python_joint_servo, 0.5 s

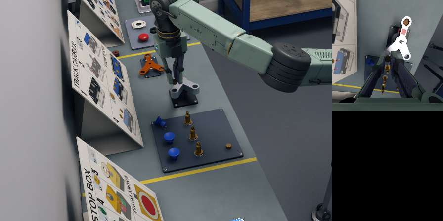R joints -30 114 83 84 67 99 23, 744 -144 118, -1 0 -100, -99 -17 1, 13. Torso joints 585. Camera 929 916 923, -11 -75 -66, -97 21 -8
arm.servo_j([-0.529, 1.984, 1.443, 1.469, 1.165, 1.735, 0.398])
arm.gripper.move(0.013)
torso.move(0.585)

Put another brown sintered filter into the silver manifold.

arm.servo_j([-0.527, 1.966, 1.455, 1.486, 1.182, 1.708, 0.388])
arm.gripper.move(0.000)
